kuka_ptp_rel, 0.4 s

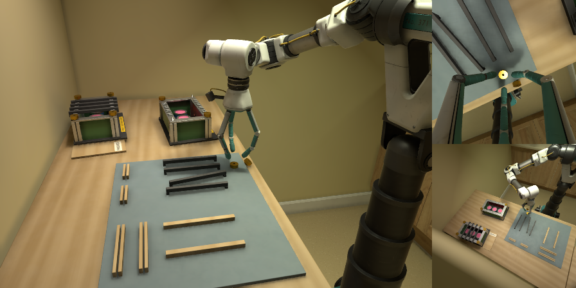R joints 32 62 -36 121 -112 101 18, 375 -264 60, 1 0 -100, -89 -45 0, 40, tips 0 -27 200, 23 14 199, -23 13 200. Torso joints 423. Base. Camera 683 558 521, -26 -86 -44, -96 28 1

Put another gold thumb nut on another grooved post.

PTP_REL {A1 -1.27, A2 -0.39, A3 -2.14, A4 -1.95, A5 -2.16, A6 -3.09, A7 -8.51}
GRIP(34.2)
SET_thumb({thumb_x 0.0, thumb_y 5.2, thumb_z 0.0})
SET_index({index_x -3.0, index_y -2.1, index_z 0.0})
SET_middle({middle_x 3.1, middle_y -2.5, middle_z 0.1})
